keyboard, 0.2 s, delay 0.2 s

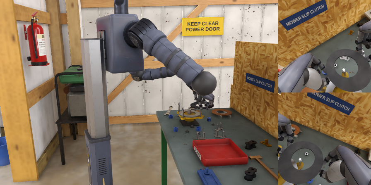R 351 412 1279, -2 97 26, 100 4 -6, 6, tips 14 32 125, 15 62 126, 6 44 74, -10 40 66, -22 39 60. L 361 413 1420, -5 96 -26, -100 -4 8, 5, tips 14 -33 124, 15 -61 125, 6 -44 73, -10 -40 65, -21 -40 59. Base. Camera 553, -1 24 97, 100 3 0

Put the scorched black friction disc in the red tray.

R> d17 s20 e3 x2 thumb 0 0 -1 index 0 2 0 L> d23 r1 s20 e3 x1
